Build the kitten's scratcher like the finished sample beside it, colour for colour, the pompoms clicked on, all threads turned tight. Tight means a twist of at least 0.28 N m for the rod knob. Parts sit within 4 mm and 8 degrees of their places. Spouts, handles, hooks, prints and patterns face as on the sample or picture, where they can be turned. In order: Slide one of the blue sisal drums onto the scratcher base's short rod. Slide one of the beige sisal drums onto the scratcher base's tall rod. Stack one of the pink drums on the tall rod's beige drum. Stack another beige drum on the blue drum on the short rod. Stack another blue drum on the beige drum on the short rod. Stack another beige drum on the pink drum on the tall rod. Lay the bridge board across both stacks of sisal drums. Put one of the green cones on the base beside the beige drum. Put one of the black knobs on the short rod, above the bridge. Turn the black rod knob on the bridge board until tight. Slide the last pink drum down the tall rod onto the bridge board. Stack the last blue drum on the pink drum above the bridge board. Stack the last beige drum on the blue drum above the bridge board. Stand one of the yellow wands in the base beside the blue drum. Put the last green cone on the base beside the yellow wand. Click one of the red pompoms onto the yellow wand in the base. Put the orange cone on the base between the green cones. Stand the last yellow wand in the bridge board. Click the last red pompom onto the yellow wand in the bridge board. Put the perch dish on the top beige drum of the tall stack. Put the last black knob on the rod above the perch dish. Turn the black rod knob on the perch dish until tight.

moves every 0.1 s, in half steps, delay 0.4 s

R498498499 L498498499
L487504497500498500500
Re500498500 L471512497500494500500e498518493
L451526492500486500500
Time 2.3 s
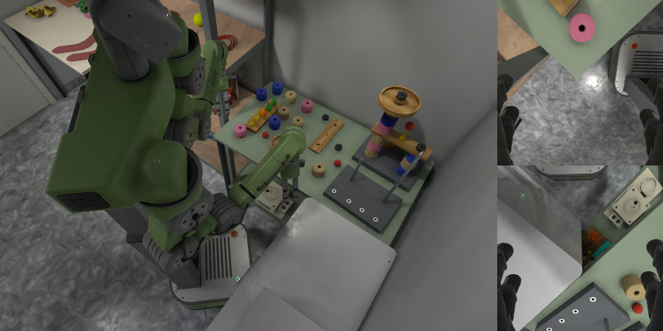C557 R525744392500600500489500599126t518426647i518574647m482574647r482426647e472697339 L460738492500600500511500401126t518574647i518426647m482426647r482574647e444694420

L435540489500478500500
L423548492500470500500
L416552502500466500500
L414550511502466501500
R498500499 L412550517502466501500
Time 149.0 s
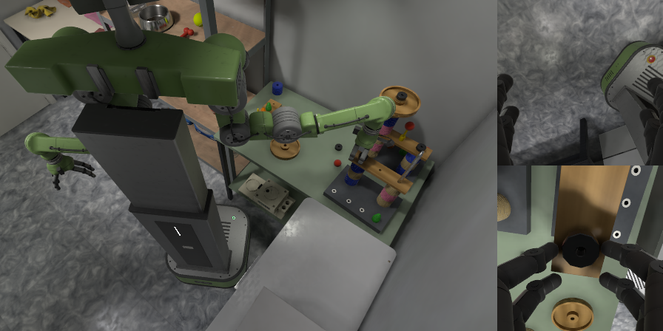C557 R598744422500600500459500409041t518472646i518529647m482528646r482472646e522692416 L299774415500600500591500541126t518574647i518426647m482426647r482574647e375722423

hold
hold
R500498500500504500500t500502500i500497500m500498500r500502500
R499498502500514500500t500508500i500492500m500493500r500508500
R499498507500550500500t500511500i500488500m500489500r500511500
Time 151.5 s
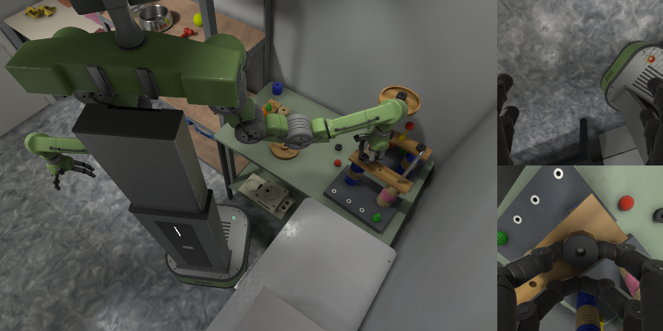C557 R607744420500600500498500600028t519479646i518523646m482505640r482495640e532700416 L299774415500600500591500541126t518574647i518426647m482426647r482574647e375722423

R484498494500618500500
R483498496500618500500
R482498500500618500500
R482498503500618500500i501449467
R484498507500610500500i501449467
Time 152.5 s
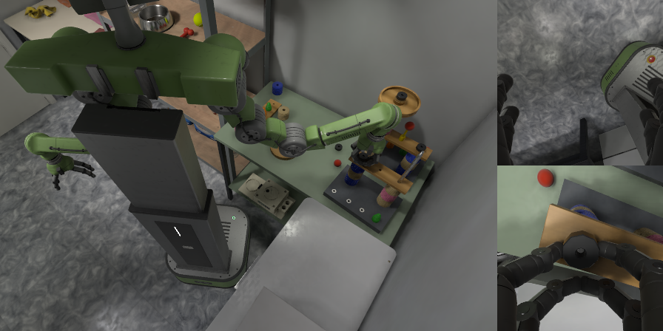C557 R600744416500600500591500459028t519479646i518523646m482505640r482495640e528709414 L299774415500600500591500541126t518574647i518426647m482426647r482574647e375722423

Ri502449467
Ri502449467
Ri502449467
Rt499532484i502454474m500474483r500526483
R500498500500500500500t500514495i501478493m500488494r500512494
R500498500500502500500t500499500i500500501m500501500r500499500
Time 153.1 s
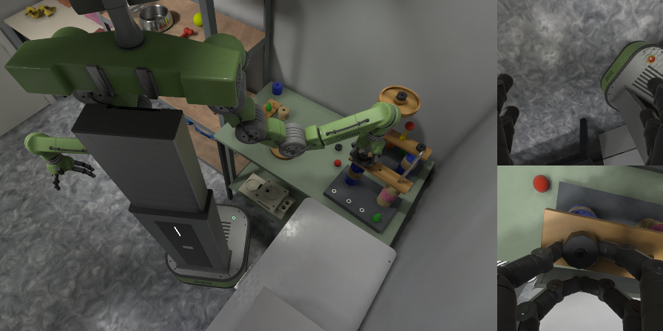C557 R599744416500600500588500452028t519479646i518523646m482505640r482495640e528710414 L299774415500600500591500541126t518574647i518426647m482426647r482574647e375722423

R500498500500504500500i500501500m500502500r500498500
Rt500499500i500501500m500503500r500498500
R504500498500466500500t500499500i500502500r500498500
R511500496500420500500t500497500i500504500m500505501r500495501
R515498497500390500500t500494500i500506500m500514504r500485504
R517498499500382500500t500496500i500503499m500516504r500484504
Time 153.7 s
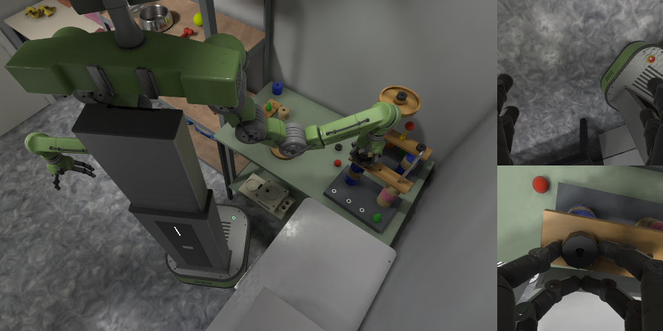C557 R600744416500600500587500451032t518476646i518524647m482507641r482493641e528709414 L299774415500600500591500541126t518574647i518426647m482426647r482574647e375722423

R516498503500382500500t500499500i500500499m500514504r500486504
R515498507500382500500i500499500
R514498512501380498500r500496501
R510498513501382498500m500502501r500498501
R505498515500382500500
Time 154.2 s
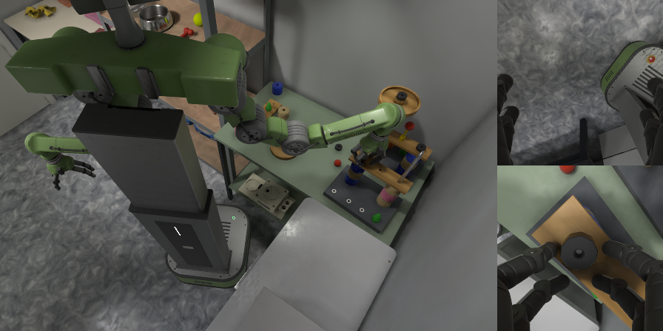C557 R603744416500600500599500515043t518471646i518530647m482519644r482481644e530707414 L299774415500600500591500541126t518574647i518426647m482426647r482574647e375722423

R503498518500380500500r500499500
R500498518500382500500m500501500
R496498517500382500500
R493498515500382500500
R489498516501380498500
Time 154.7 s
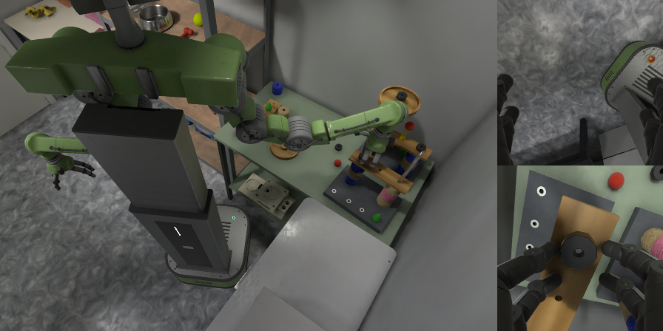C557 R606744419500600500536500593041t518471646i518529647m482528646r482472647e532702415 L299774415500600500591500541126t518574647i518426647m482426647r482574647e375722423

R485498514501380498500
R484498510500382500500
R482498506500382500500
R480498504500382500500
R479498500500380500500
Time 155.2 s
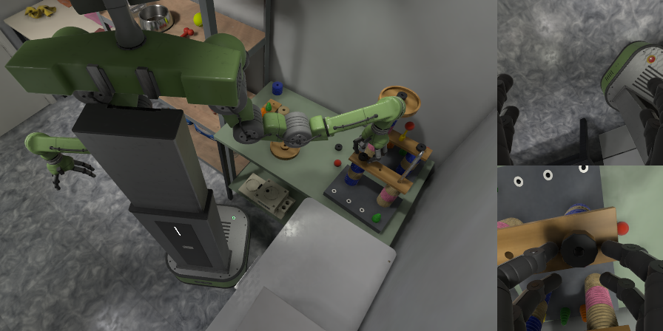C557 R605744424500600500429500570041t518471646i518529647m482528647r482472646e531699417 L299774415500600500591500541126t518574647i518426647m482426647r482574647e375722423

R480498496500380500500
R481500492500382500500
R484498489500382500500
R488498487500382500500
R492498482500380500500
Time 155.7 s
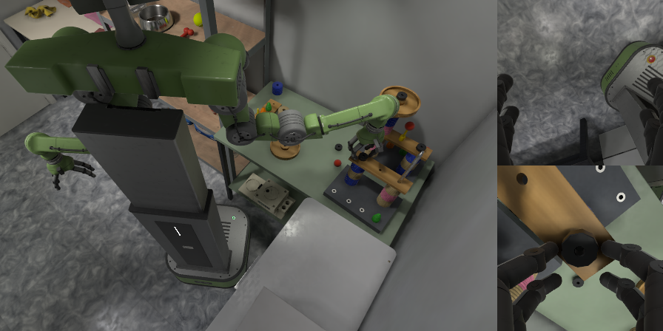C557 R601744425500600500404500473041t518471646i518529647m482529647r482472646e526697418 L299774415500600500591500541126t518574647i518426647m482426647r482574647e375722423

R493500481500380500500
R497498482500384500500
R499498489500420500500
R500498494500464500500
hold
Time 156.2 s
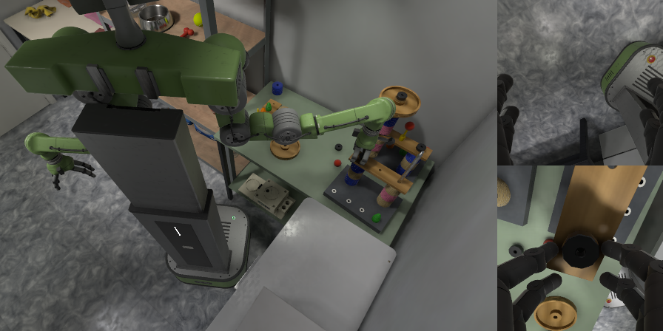C557 R598744421500600500475500403041t518471646i518529647m482529647r482472646e522693416 L299774415500600500591500541126t518574647i518426647m482426647r482574647e375722423

hold
R499498502500504500500t500501500i500498500m500498500r500501500
R499498502500512500500t500507500i500493500m500493500r500507500
R499498507500550500500t500512500i500488500m500488500r500512500
R498498514500590500500t500512500i500488500m500488500r500512500
